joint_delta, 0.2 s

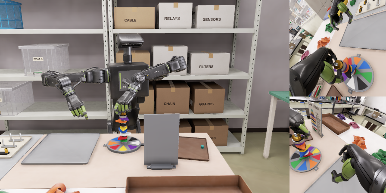R joints 94 84 -89 110 101 -53 21, 453 -321 201, -6 37 -93, 98 17 0, 40, tips 15 9 115, 15 85 116, 6 44 74, -10 40 66, -21 39 60. L joints 110 12 -106 96 90 -43 31, 455 -113 193, 0 0 -100, -53 85 0, 20, tips 17 -22 107, 17 -71 108, 6 -43 73, -10 -40 64, -21 -40 58. Torso joints 391. Base. Camera 1701 -311 642, -93 24 -26, 25 97 0

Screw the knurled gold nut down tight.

R500499500500499500501499t500500500i500499501m500500500r500500500l500500500 L495477526535350385796501t500500500i499500500m500499500r500500501l500500501 B500500500
